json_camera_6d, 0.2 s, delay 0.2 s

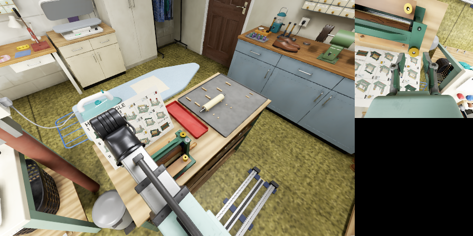R -181 163 562, 1 64 77, -56 64 -53, 43. Base. Head 50 50. Camera 778, 0 -64 -77
{"arm": {"position": [-0.181, 0.163, 0.562], "rotation": [0.831, 0.425, -0.359, -0.557, 0.640, -0.530], "gripper": 0.043}, "base": [0.000, 0.000, 0.000], "head": [0.874, 0.874]}

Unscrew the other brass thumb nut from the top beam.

{"arm": {"position": [-0.181, 0.180, 0.582], "rotation": [0.831, 0.424, -0.359, -0.556, 0.640, -0.530], "gripper": 0.043}, "base": [0.000, 0.000, 0.000], "head": [0.874, 0.874]}
